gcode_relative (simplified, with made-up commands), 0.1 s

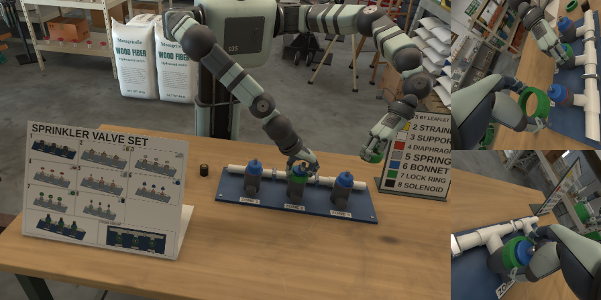R 554 32 97, 0 0 -100, 13 99 0, 52, tips 11 7 104, 19 72 106, 4 71 105, -8 36 47. L 635 196 198, 1 -1 -100, -36 93 -1, 54, tips 13 -6 105, 20 -73 105, 5 -72 105, -8 -35 51. Base. Camera 1171 -449 707, -76 30 -58, 33 94 4

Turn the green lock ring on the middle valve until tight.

T1 G91 G1 X0.0 Y-0.1 Z-0.4 A0.0 B-0.1 C-1.0 S37.0
T1 M100 (thumb) 0.5 -1.6 0.5
T1 M100 (middle) -0.5 1.3 0.9
T2 G91 G1 X0.0 Y0.0 Z0.0 A0.0 B0.0 C0.0 S39.4
